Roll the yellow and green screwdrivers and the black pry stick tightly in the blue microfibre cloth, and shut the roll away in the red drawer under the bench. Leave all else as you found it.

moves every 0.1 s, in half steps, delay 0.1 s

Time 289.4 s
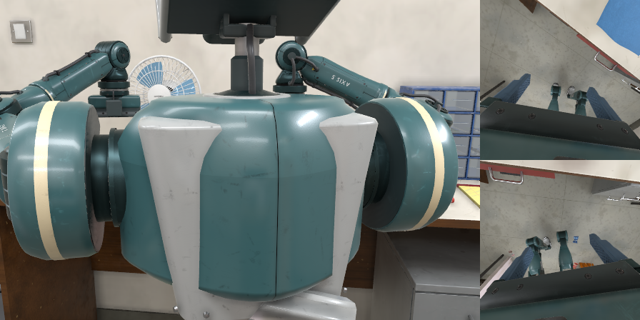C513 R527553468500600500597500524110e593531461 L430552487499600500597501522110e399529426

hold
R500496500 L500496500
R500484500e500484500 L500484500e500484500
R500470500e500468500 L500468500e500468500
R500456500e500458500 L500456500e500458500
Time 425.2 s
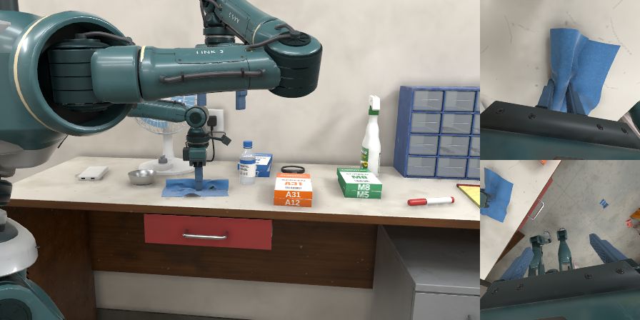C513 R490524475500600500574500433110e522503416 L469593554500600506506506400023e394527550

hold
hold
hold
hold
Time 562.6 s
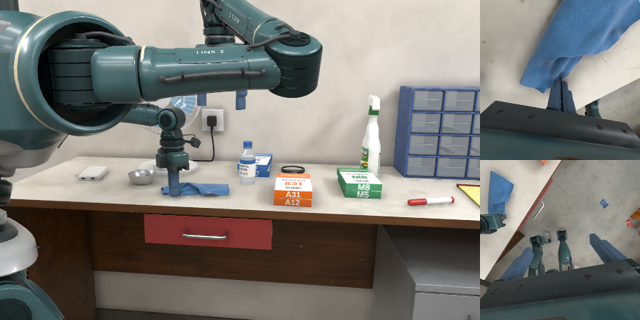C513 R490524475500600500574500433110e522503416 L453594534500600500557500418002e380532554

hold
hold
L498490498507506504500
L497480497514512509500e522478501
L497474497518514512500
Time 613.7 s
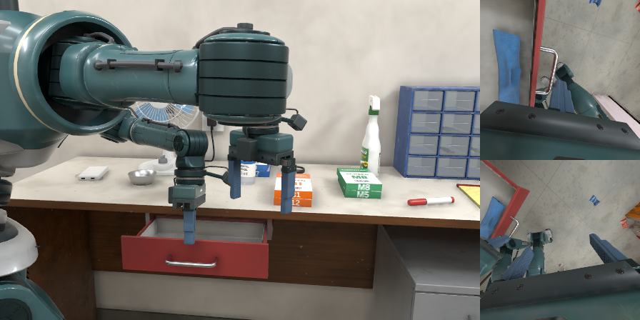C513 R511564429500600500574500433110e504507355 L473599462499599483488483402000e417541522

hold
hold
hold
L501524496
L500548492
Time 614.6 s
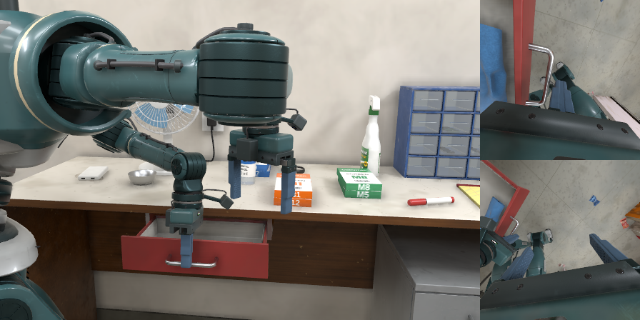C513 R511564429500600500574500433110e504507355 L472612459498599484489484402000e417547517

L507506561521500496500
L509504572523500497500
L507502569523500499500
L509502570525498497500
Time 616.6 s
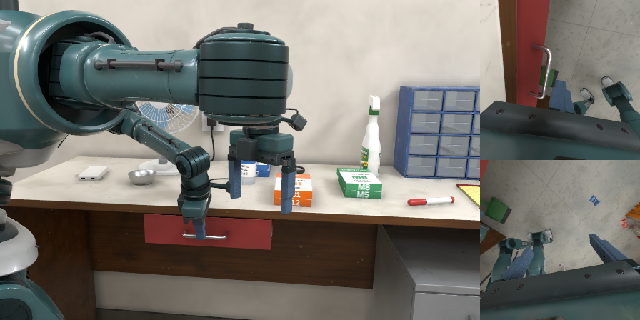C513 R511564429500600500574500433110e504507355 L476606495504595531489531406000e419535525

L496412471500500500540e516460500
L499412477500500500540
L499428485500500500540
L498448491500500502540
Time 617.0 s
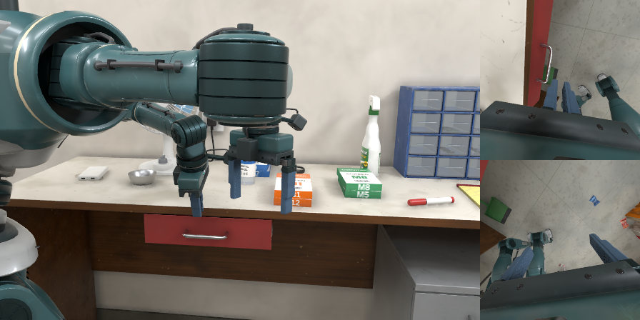C513 R511564429500600500574500433110e504507355 L475588488504595531489531406016e422526526

L499474496500500502540
L500492498500500500536
hold
hold
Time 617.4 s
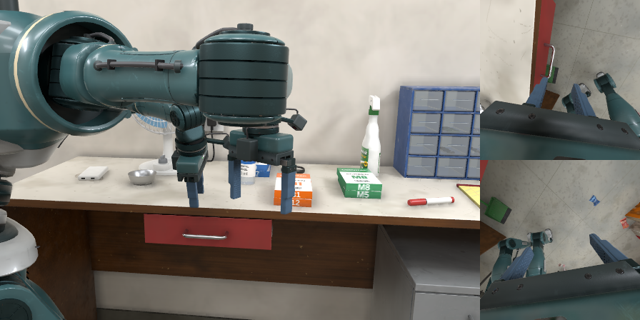C513 R511564429500600500574500433110e504507355 L475581487504595531489531406052e423523526

hold
hold
hold
hold
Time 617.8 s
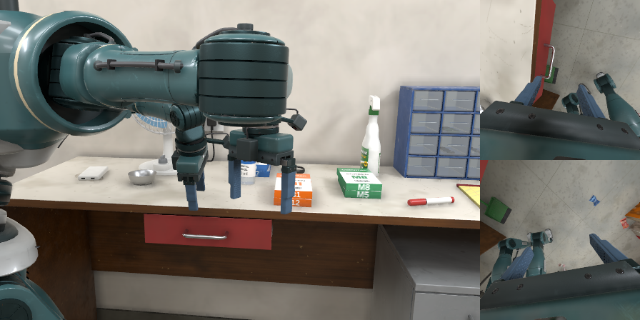C513 R511564429500600500574500433110e504507355 L475581487504595531489531406070e423523526

hold
hold
hold
hold
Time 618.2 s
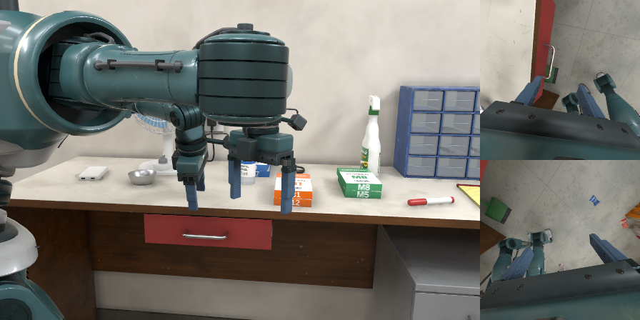C513 R511564429500600500574500433110e504507355 L475581487504595531489531406070e423523526

hold
hold
hold
hold
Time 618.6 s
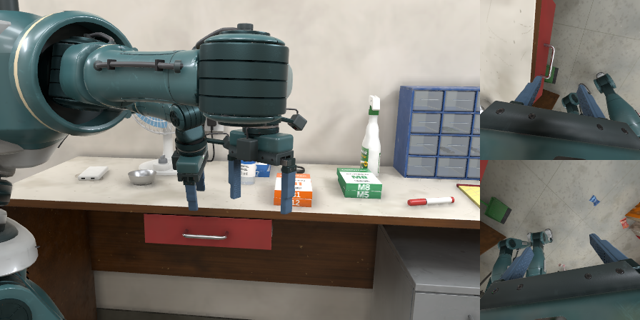C513 R511564429500600500574500433110e504507355 L475581487504595531489531406070e423523526

done
